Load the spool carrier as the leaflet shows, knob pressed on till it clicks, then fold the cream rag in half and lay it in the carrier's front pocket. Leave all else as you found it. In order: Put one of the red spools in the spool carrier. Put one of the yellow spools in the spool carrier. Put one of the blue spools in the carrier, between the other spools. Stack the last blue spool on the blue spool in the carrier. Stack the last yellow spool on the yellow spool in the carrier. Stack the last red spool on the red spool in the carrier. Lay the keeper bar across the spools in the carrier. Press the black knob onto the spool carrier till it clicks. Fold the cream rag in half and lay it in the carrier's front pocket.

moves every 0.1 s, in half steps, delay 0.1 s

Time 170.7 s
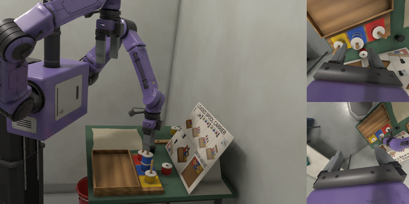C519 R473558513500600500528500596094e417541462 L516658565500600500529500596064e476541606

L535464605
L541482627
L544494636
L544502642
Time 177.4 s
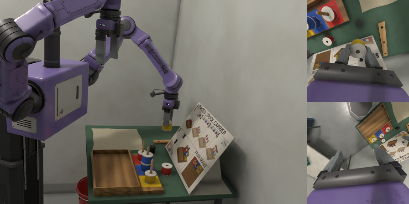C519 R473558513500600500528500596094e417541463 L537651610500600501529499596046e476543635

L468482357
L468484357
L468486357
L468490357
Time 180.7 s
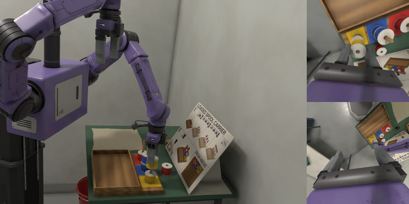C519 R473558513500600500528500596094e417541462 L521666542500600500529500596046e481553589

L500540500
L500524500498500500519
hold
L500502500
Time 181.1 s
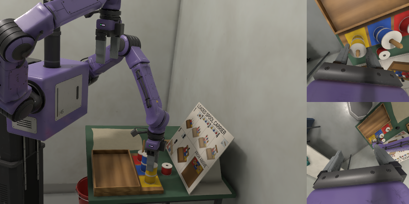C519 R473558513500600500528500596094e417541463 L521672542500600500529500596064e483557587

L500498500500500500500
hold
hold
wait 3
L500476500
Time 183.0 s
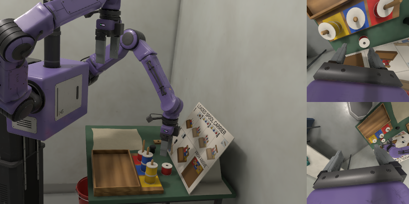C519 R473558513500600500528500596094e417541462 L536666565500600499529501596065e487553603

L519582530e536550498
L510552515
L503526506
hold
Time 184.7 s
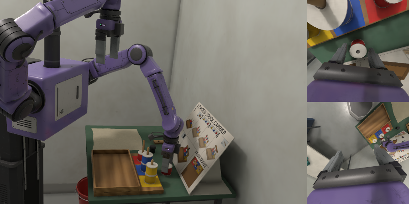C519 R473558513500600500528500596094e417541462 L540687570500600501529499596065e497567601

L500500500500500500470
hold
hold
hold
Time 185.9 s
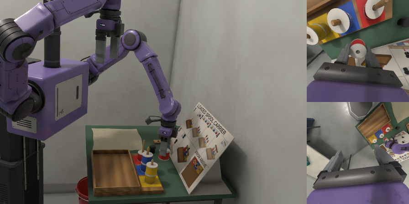C519 R473558513500600500528500596094e417541462 L534667573501600500529500596047e489553606

L424402542
L418422544
L418450546
L420482544
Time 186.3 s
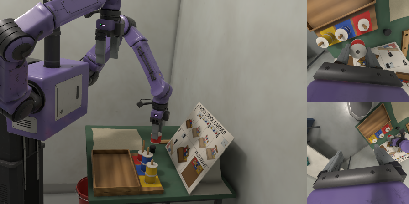C519 R473558513500600500528500596094e417541462 L522652580501600500529500596047e475540615

L433510537
L452528527
L472530517
L485522510
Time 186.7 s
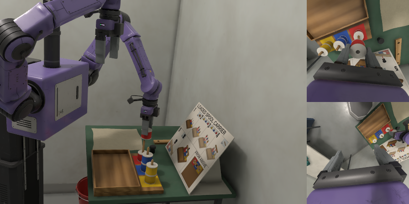C519 R473558513500600500528500596094e417541462 L512653585500600500529499596047e468535619

hold
hold
hold
hold
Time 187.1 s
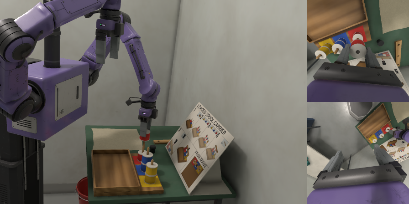C519 R473558513500600500528500596094e417541462 L511655586500600501529499596047e468536619

L500506500
L502514500498500498500
L500522500
L500526500
L500526500
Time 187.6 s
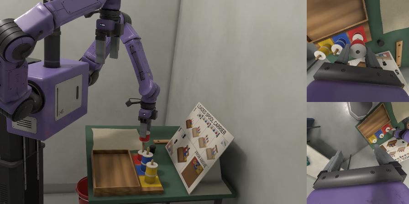C519 R473558513500600500528500596094e417541462 L511657586500600500529500596047e469536618

L500530500
L500542500
L500556498
L500560500
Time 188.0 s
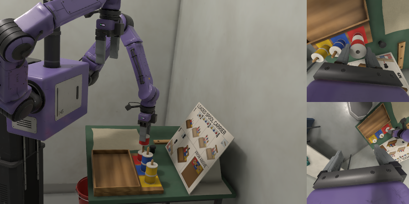C519 R473558513500600500528500596094e417541462 L511662586501600500529500596047e473538616

L500556500
L500540500
L500524500500500500517
hold
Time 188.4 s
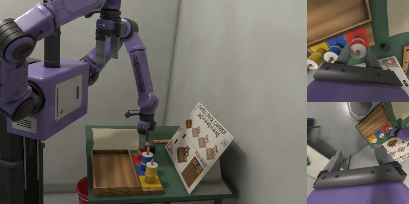C519 R473558513500600500528500596094e417541462 L511671586501600500529500596047e478543611

L500502500
L500498500
hold
hold
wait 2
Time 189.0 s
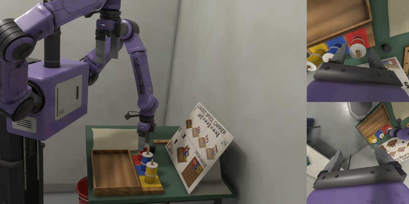C519 R473558513500600500528500596094e417541462 L511672586501600500529500596064e479543611

hold
L500476500
L500452500
L500426504500498500500
L501416510500494500500
L509420529500490500500e449468557
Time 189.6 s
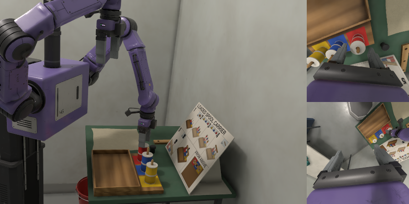C519 R473558513500600500528500596094e417541462 L511666586501600500529500596064e475540613

L521432552500484500497
L536450583500480500500
L547468606500476500500
L553488623500474502500
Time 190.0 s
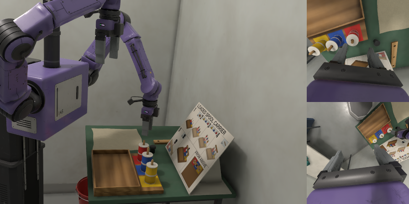C519 R473558513500600500528500596094e417541462 L514655593501600499522500598061e468536623

L555504629500474502497
L557518631502474500500
L557528631502474500500
L557538631502472500500e537536551
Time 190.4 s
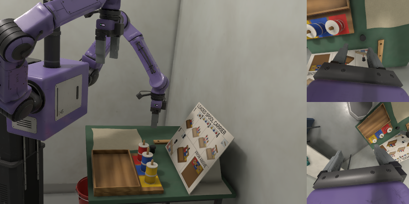C519 R473558513500600500528500596094e417541462 L523654612500600499508501600058e469537633

L557546629502472500500e543544552
L559552625502472500500e547552552
L560558621502472500500
L562564612502472500500
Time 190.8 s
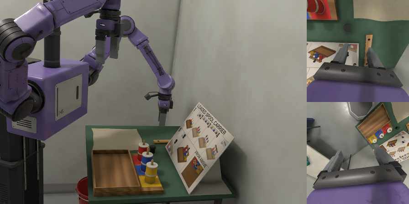C519 R473558513500600500528500596094e417541462 L532660633500600499492501600058e475544642

L562570600502474500500
L562576574502480500500
L557580549502484498500
L547578523
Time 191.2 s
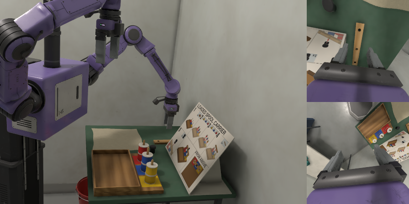C519 R473558513500600500528500596094e417541462 L541669648499600499479501598058e484555648

L533570511
L520548502
hold
hold
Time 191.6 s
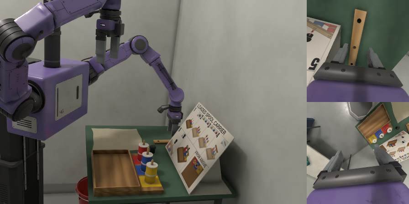C519 R473558513500600500528500596094e417541462 L548682652500600500474500597058e491565648

L500502500500500500500
hold
hold
hold
L500522500
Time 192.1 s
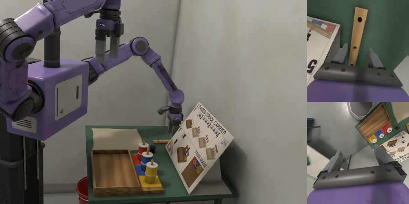C519 R473558513500600500528500596094e417541462 L549683652500600500474500597058e492566648

L500542498
L500554498
L502552500
L500540500
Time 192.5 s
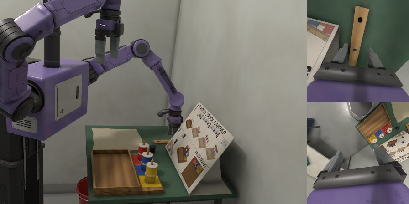C519 R473558513500600500528500596094e417541462 L549688652500600500474500597058e494570648

L500526500
hold
hold
hold
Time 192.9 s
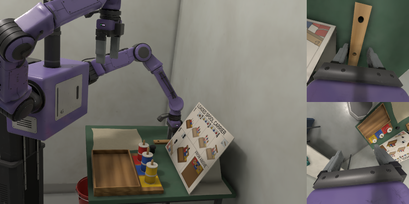C519 R473558513500600500528500596094e417541462 L549693652500600500474500597058e496573648

L500500500500500500461
hold
hold
hold
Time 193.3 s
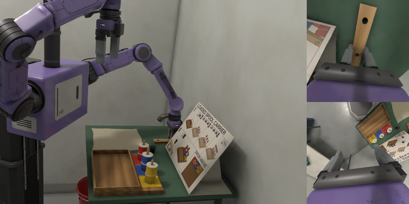C519 R473558513500600500528500596094e417541462 L549693652500600500474500597031e496573648

L498496500
L494480501
L486458503500502500500
L471434509500510500500
L453418515500520500500e442428526
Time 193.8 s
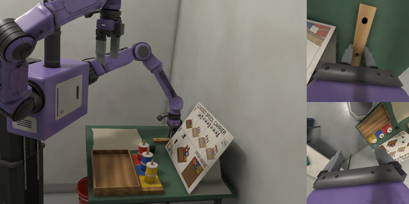C519 R473558513500600500528500596094e417541462 L548691652500600500474500597031e494571648

L434406521500532500500e423418536
L420400524500542502500e407414537
L411396515500546502500e397412530
L409396499500548502500e391416519
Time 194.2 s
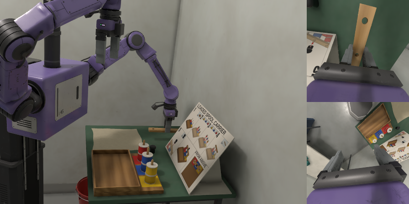C519 R473558513500600500528500596094e417541462 L539677655501600500488500599031e484559653

L413398473500550502500e397416492
L420404446500550502500e412416461
L432414418502550502500e429420431
L441426397500550502500e444428405
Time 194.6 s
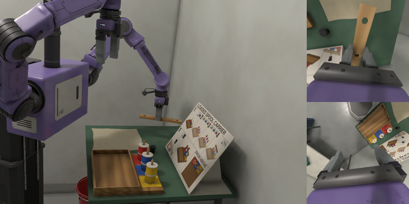C519 R473558513500600500528500596094e417541463 L526661653501600500516500599031e467545653

L454440382500550502500e458438386
L463450373500550502500e467448375
L471460366500550502500e472462376
L476468362500550500500e474474386
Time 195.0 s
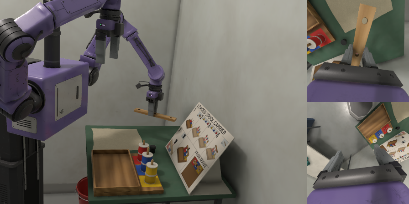C519 R473558513500600500528500596094e417541463 L518651638500600500539500592031e459534636

L484478359498550500500e481486409
L490484356498550500500
L496490356498550502500
L500496355498550502500
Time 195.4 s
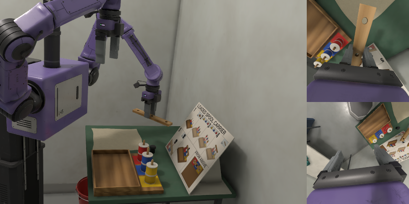C519 R473558513500600500528500596094e417541463 L514645614501600501565499576031e456530620

L502502355498550500500
L504508355498550500500
L504518359498550500500
L505530367498548500500
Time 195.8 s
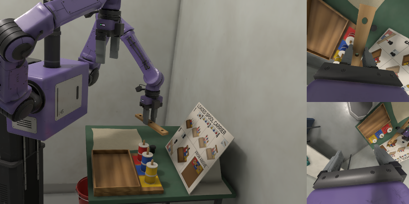C519 R473558513500600500528500596094e417541463 L514645591500600501583499556031e458531612

L503544387498542500500
L503554409498538500500
L502560438498532500500
L500558460498526500500
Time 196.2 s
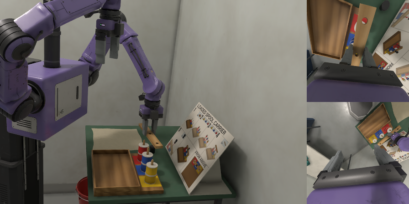C519 R473558513500600500528500596094e417541463 L515651573500600501594500534031e465536604

L500542480
L499524490
L500508496498504500500
hold
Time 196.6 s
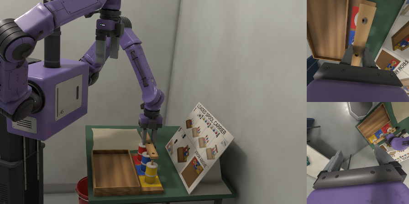C519 R473558513500600500528500596094e417541463 L515658568500600500597500524031e471540600

hold
L500500500500500500500
L500504500
L498510502500498500500
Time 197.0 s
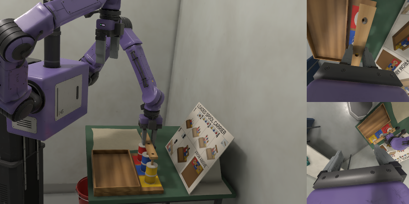C519 R473558513500600500528500596094e417541462 L515659568500600500597500523031e471540601

L498518502
L498522502
L498526502
L500526500
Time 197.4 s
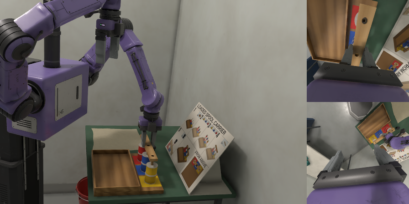C519 R473558513500600500528500596094e417541462 L515661568500600500597500523031e472541600

L500528500
L500530500
L500528500
L500520500
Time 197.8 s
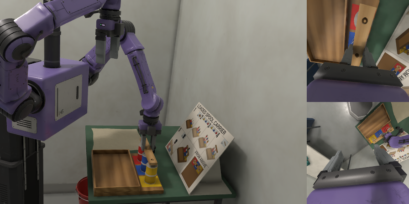C519 R473558513500600500528500596094e417541462 L515666568500600500597500523031e475543598

L500512500500500500527
L500504500
hold
L500498500
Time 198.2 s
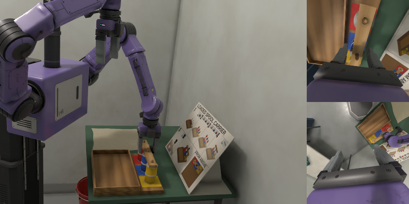C519 R473558513500600500528500596094e417541462 L515668568500600500597500523058e476545597

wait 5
L500474500
L500448502
L501428506
L500424518
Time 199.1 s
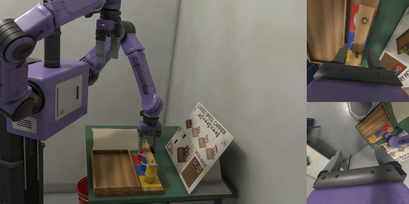C519 R473558513500600500528500596094e417541462 L515666568500600500597500523058e475543599

L502434540
L507450566
L514476595e483480556
L518502619500500500497e498490560
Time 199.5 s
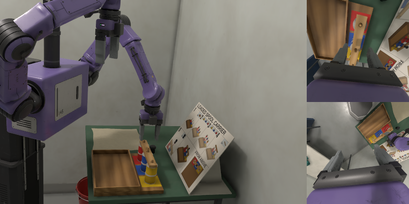C519 R473558513500600500528500596094e417541462 L516654573500600500597500523058e469537606

L519528631e516502559
L519550633e530514559
L519570629e546526554
L518582623e555536549
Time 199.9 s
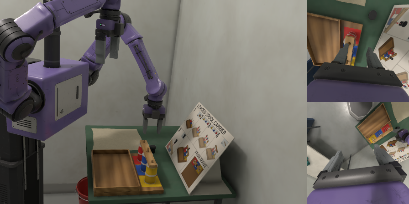C519 R473558513500600500528500596094e417541462 L519656592500600499597500523055e470537616

L517592611e563546542
L516594597e564552536
L511588571e559552522
L507572546e549544511
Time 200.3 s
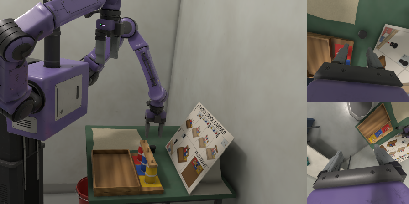C519 R473558513500600500528500596094e417541462 L522670611499600499597501523055e480543624

L502548522e532530501
Le516516498
L500508502502500498500
hold
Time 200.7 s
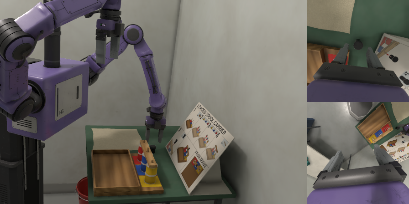C519 R473558513500600500528500596094e417541462 L523679616500600499597500523055e486549626

hold
hold
L502518500
L502536500
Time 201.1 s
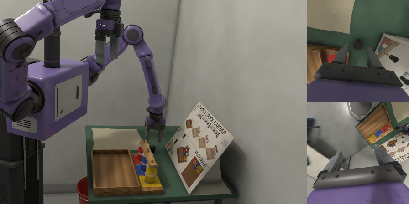C519 R473558513500600500528500596094e417541463 L523680616501600500597499523055e486549625

L502546500
L502544500
L502532500
L500522500500500500500
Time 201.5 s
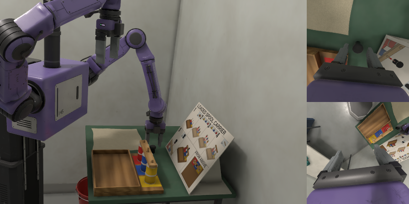C519 R473558513500600500528500596094e417541463 L523686616500600500597500523055e490554624

hold
hold
hold
L500500500500500500466
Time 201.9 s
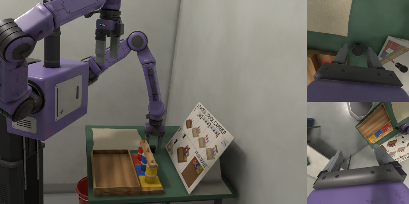C519 R473558513500600500528500596094e417541463 L523688616500600500597500523055e492556623

hold
hold
L500500500
L500496500
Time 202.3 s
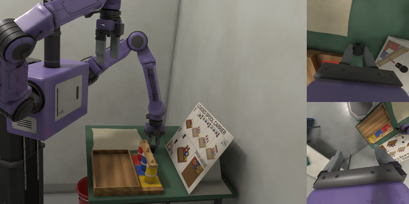C519 R473558513500600500528500596094e417541463 L523688616500600500597500523032e492556623

L500476496
L499452490
L497422474
L496402456
